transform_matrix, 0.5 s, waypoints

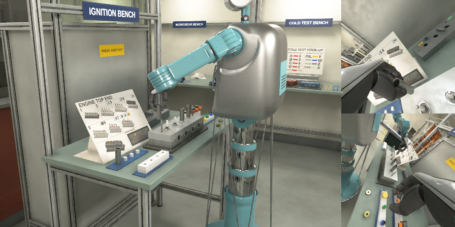R 268 -400 264, 0 0 -100, 50 87 0, 22, tips 15 28 124, 24 65 126, 7 66 125. L 409 152 194, 0 0 -100, -98 -18 0, 17, tips 15 -31 125, 24 -63 125, 5 -63 125. Base. Camera -394 1513 572, 46 -85 -25, -88 -48 0
right matrix: -0.867 0.498 -0.003 0.268 0.498 0.867 -0.001 -0.400 0.002 -0.002 -1.000 0.264; gripper: 0.022; thumb: 0.015 0.028 0.124; index: 0.024 0.065 0.126; middle: 0.007 0.066 0.125
left matrix: 0.183 -0.983 0.003 0.409 -0.983 -0.183 -0.002 0.152 0.003 -0.003 -1.000 0.194; gripper: 0.017; thumb: 0.015 -0.031 0.125; index: 0.024 -0.063 0.125; middle: 0.005 -0.063 0.125
base: 0.000 0.000 0.000

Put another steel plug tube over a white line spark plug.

right matrix: -0.867 0.498 -0.002 0.268 0.498 0.867 0.000 -0.400 0.002 -0.001 -1.000 0.264; thumb: 0.014 0.028 0.125
left matrix: 0.089 -0.996 0.000 0.369 -0.996 -0.089 -0.001 0.065 0.001 0.000 -1.000 0.220; gripper: 0.002; thumb: 0.016 -0.047 0.120; index: 0.023 -0.057 0.123; middle: 0.006 -0.054 0.122
